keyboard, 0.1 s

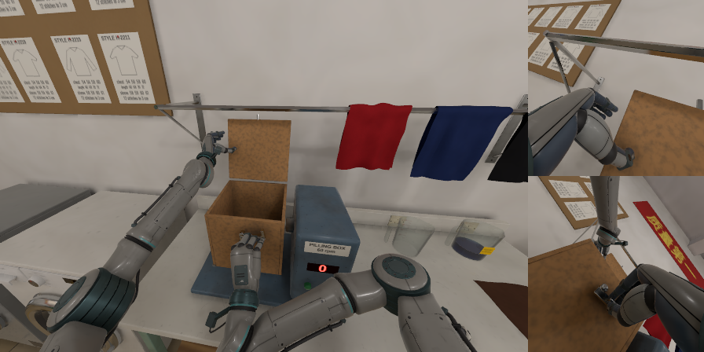R -40 400 376, 24 29 93, -25 -90 35, 2, tips 15 41 122, 21 59 122, 4 58 122, -12 56 120, -28 58 108. L -147 182 696, 59 12 80, 63 56 -54, 70, tips 15 -5 122, 21 -90 123, 4 -90 123, -12 -91 120, -28 -91 104. Camera 673, 0 44 90, 100 0 0

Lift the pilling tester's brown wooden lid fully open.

R> x2 L> f2 w3 q1 l1 x1
